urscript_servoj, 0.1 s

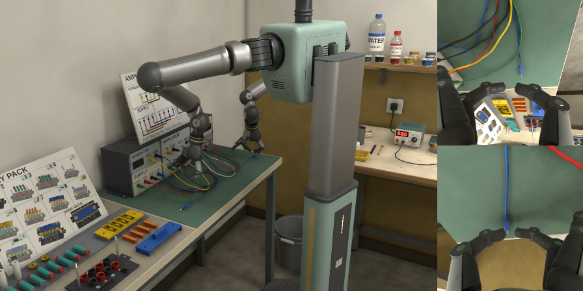R joints 65 24 -107 91 -71 -37 139, 457 -157 30, 17 -21 -96, 93 36 8, 13, tips 0 -16 129, 23 102 130, 0 15 130, -23 102 129. L joints 78 65 -122 129 -68 -41 153, 309 368 113, 9 24 -97, -100 0 -9, 14, tips 0 17 129, 23 -102 130, 0 -15 130, -23 -100 132. Torso joints 930. Base. Camera -892 1245 815, 70 -61 -36, -66 -75 -3
servoj([1.1294, 0.4172, -1.8632, 1.5955, -1.2434, -0.6498, 2.4246]) # right
rq_move(228) # right
set_thumb([0.000, -0.016, 0.129]) # right
set_index([0.023, 0.102, 0.130]) # right
set_middle([0.000, 0.015, 0.130]) # right
set_ring([-0.023, 0.102, 0.129]) # right
servoj([1.3694, 1.1429, -2.1344, 2.2472, -1.1887, -0.7171, 2.6706]) # left
rq_move(227) # left
set_thumb([0.000, 0.017, 0.129]) # left
set_index([0.023, -0.102, 0.130]) # left
set_middle([0.000, -0.015, 0.130]) # left
set_ring([-0.023, -0.100, 0.132]) # left
set_torso([0.930])
set_base([0.000, 0.000, 0.0000])

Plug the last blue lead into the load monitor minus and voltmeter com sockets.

servoj([1.1284, 0.4162, -1.8637, 1.5901, -1.2399, -0.6484, 2.4195]) # right
set_index([0.023, 0.102, 0.129]) # right
set_middle([0.000, 0.014, 0.130]) # right
set_ring([-0.023, 0.103, 0.129]) # right
servoj([1.2308, 1.1892, -2.0997, 2.1399, -1.0689, -0.7379, 2.6398]) # left
set_thumb([0.000, 0.016, 0.129]) # left
set_middle([0.000, -0.015, 0.131]) # left
set_ring([-0.023, -0.103, 0.128]) # left
set_base([0.000, 0.000, 0.0001])
